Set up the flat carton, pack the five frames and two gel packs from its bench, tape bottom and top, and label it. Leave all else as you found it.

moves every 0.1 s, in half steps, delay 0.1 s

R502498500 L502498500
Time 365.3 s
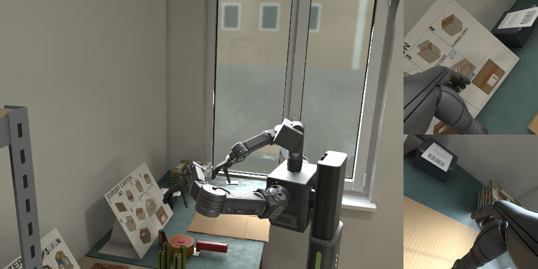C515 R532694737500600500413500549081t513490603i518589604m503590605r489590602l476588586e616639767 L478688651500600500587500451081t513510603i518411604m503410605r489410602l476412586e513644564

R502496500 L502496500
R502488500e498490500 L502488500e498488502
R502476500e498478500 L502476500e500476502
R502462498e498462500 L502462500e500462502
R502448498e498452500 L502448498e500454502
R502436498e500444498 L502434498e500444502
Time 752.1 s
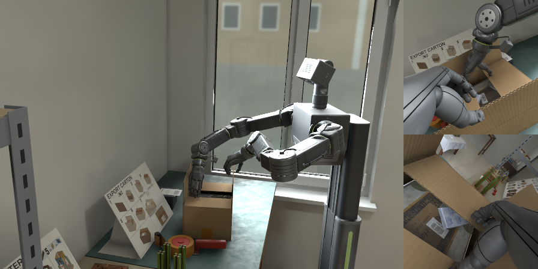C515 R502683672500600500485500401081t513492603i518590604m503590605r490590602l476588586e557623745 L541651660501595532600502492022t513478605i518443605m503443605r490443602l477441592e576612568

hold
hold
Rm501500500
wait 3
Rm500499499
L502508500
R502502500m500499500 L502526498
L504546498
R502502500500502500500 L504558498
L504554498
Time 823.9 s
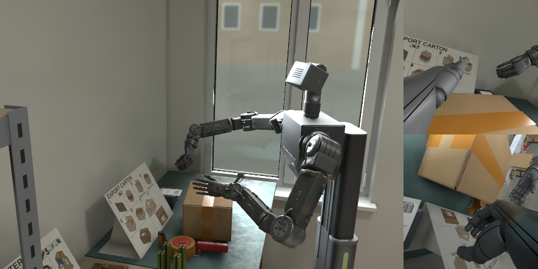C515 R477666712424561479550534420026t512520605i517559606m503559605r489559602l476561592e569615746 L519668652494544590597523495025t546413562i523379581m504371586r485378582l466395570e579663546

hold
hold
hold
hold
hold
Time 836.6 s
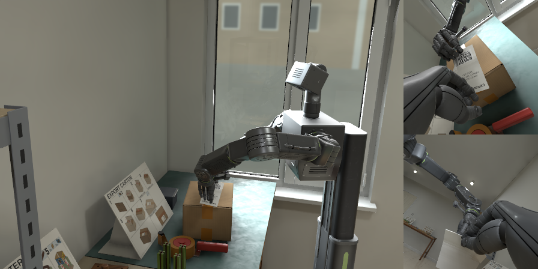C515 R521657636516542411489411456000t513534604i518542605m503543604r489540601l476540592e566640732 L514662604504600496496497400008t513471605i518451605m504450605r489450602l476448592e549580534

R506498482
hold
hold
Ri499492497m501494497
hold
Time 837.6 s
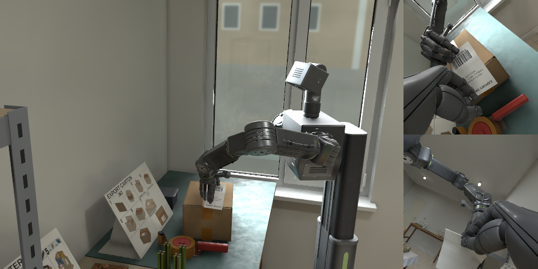C515 R522657633522543413490412454000t513534604i518542606m503543604r489540601l476540592e564640730 L514662604499599490492490401008t513471605i518451605m504450605r489450602l476448592e549578536

hold
L504498500
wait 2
B500499500
B498493502
B495482505
L502498506500500500500 B492468509
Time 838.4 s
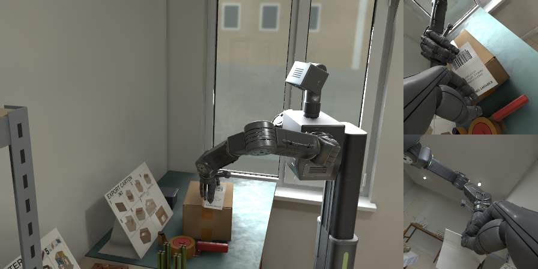C515 R522657634522544413490412453000t513534604i518542606m503543604r489540601l476540592e564640733 L514662605499600490492490401008t513471605i518451605m504450605r489450602l476448592e550578538

B490457512
B488448515
B486443516
L502500498 B485441517
B486443516
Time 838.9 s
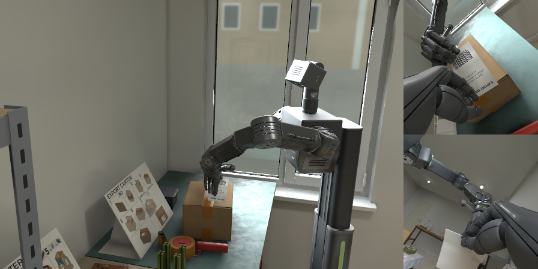C515 R527657656527543414493412453000t513534604i518542606m503543604r489540601l476540592e563640757 L520662627500600490497490401008t513471605i518451605m504450605r489450602l476448592e560578562

B488449515
B490457512
B492468509
B495480506
hold
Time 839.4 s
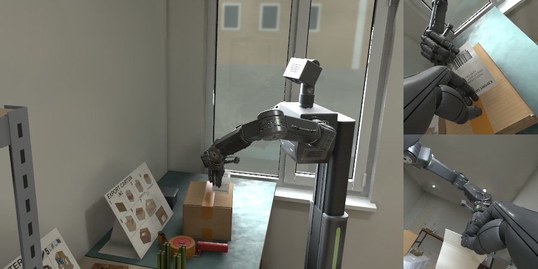C515 R529657675531543415495412453000t513534604i518542606m503543604r489540601l476540592e561640775 L524662646500599490501490401008t513471605i518451605m504450605r489450602l476448592e567578580

hold
hold
hold
hold
hold
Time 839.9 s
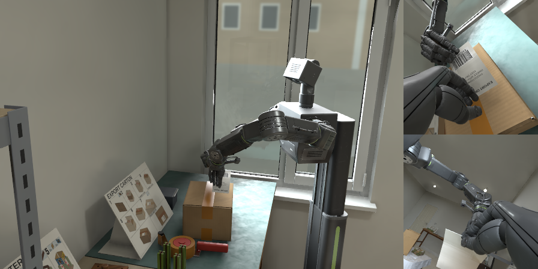C515 R530657674531544415495412453000t513534604i518542606m503543604r489540601l476540592e562640776 L525662645500600490502490400008t513471605i518451605m504450605r489450602l477448592e566578580

hold
hold
hold
R502510498500498500500t501515494 L502508502
R504522502500496498500 L500520510
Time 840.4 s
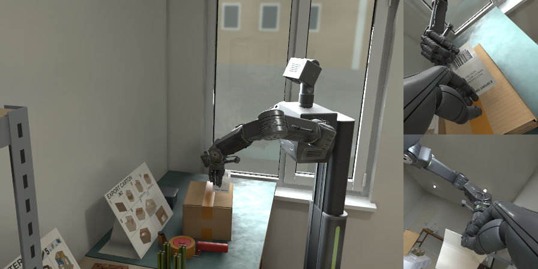C515 R530657674531543415495412453000t513534604i518542606m503543604r489540601l476540592e561640775 L525662645500600490502490400008t513471605i518451605m504450605r489450602l476448592e566578580

R504538504500494498500 L500532518
R502548504500494498500 L498542524
R502552506502494498500 L498544528
R502552508506496498500 L502544532
R504550512510498498500 L504540536
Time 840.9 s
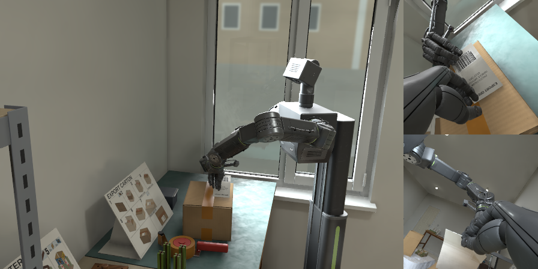C515 R530665675534543417496412453000t512534604i518542606m503543604r489540601l476540592e561643772 L524669649501600490502490401008t513471605i518451605m504450605r489450602l476448592e562582585

R504548514510500498500 L506538538
R502544516510500498500 L506534538
R502536514510500500500 L506534534
R502526510508500500500 L506532526
R502516506 L504530518
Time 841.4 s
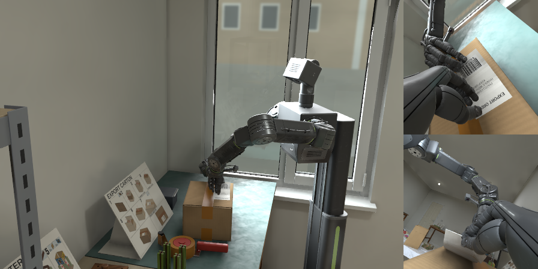C515 R530674678535548420495415447000t512534604i518542606m503543604r489540601l476540592e562644772 L524676656500599490502490401008t513471605i518451605m504450605r489450602l476448592e557586591

L504526510
L504520506
hold
hold
hold
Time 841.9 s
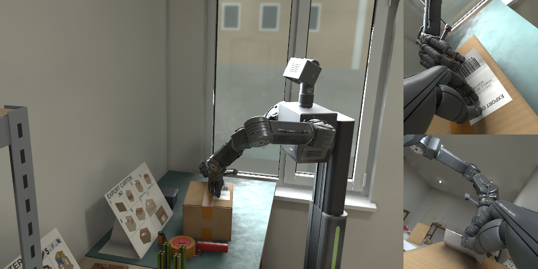C515 R530675679535549420495416446000t512534604i518542606m503543604r489540601l476540592e562644772 L525681658500600490502490400008t513471605i518451605m504450605r489450602l476448592e556588593

Li500499501
hold
Li500498501
Rt501512496i499494498m501496498
Rt500504499i500498499m500499499 L502502498
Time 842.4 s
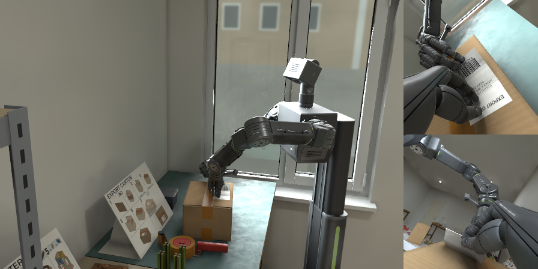C515 R530675679535549420495416446000t512534604i518542606m503543604r489540601l476540592e562644772 L525680658500600490502490400007t513471605i517452605m504450605r489450602l477448592e556588593

Rt500499500i500501500m500501500 Li500497501
Rt500499500r500502500l500502500
Rt500498500i500503501m500502500r500503500l500503500
Rt500498499i500504501m500503500r500504500l499504500 Li500496501
Rt500495499i500509500m500506500r500507500l500507500
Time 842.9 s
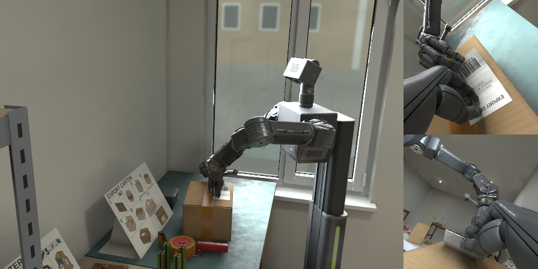C515 R530675679535549420495416446000t512531605i517543606m503545604r489543601l476543592e562644772 L525680658500600490502490400008t513471605i517452605m504450605r489450602l476448592e556588593

Rt500488499i500514500m500512501r500512501l500513500
Rt500486500m500510501r500509501l500512500 Li501496501
Rt501488500r500509501l500508500
Rt501492499l501506500 Li501496501
Ri500500499m501501500 Li500496501
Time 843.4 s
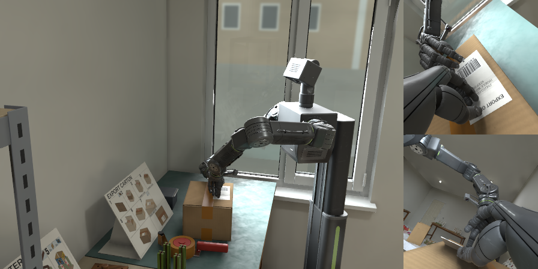C515 R530676678535549420495416446027t512517604i517557606m503556605r489556602l476556592e562644772 L525680658500600490502490400008t513471605i518451605m504450605r489450602l476448592e556588592

Rt501498499
Rt501500500 L504504500i500496501
Rt502502501
Rt502503501
R502498502t502503501
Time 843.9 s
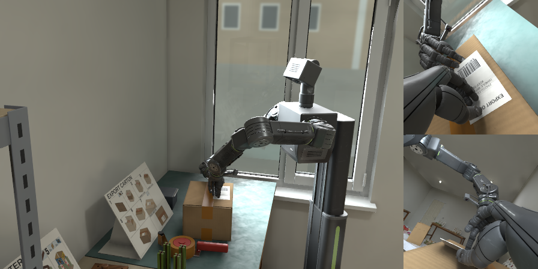C515 R530675679535549420495416446027t512517604i517556605m504557605r489557602l477559592e562644772 L525680658500600490502490400008t513471605i518450605m504450605r489450602l476448592e556588593

R504496512t502503501
R504494524t501503500
R506494544t502502500
R508492562502504502500t503501500 Li500497501
R510492566502510506500t500501500 L502506500
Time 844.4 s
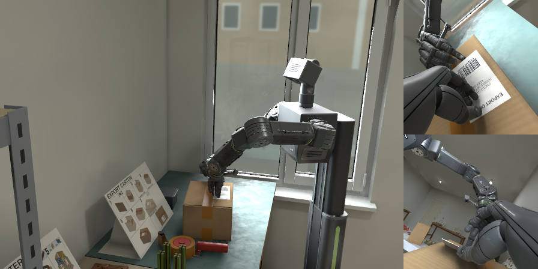C515 R530675684535549420495416446024t514521604i517556605m504557605r489557602l477559592e564643776 L525680658500600491502491400009t513471605i518449605m504450605r489450602l477448592e556588593

R512494558504516512500 Li500498501
R512498546506526518500t499501500
R512502536508532522500
R512504530508538526500
R512506526508540526500
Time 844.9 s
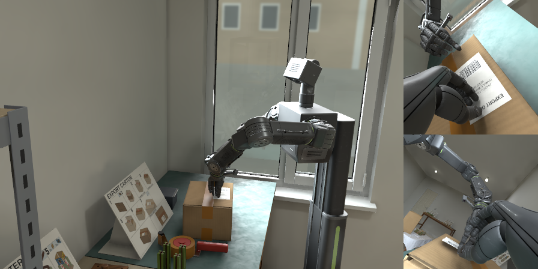C515 R532675694515555418495418444022t513522604i517556605m504557605r489557602l477559592e573638786 L525680659500600491502491400008t512471605i518450605m504450605r489450602l476448592e556588593

R512510522508536524500 L502506498
R510514518506528520500 L502504502
R506518510504518514500 L504504512
R504520504 L506504526
R502516500 L508504544
